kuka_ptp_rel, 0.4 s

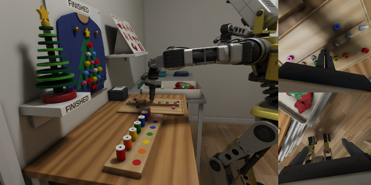R joints 114 48 -85 126 -63 98 -99, 307 -151 245, 0 0 -100, 0 -100 0, 110. L joints 87 67 -96 94 -98 84 -66, 449 399 54, 1 12 -99, 100 -8 0, 5. Torso joints 381. Base. Camera -279 989 356, 80 -54 -27, -58 -82 -5

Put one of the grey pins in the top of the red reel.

R: PTP_REL {A1 0.05, A2 -0.19, A3 0.01, A4 -0.05, A5 0.05, A6 0.01, A7 0.14}
L: PTP_REL {A1 6.08, A2 4.08, A3 4.15, A4 2.40, A5 2.89, A6 9.30, A7 -2.89}
L: GRIP(0.1)
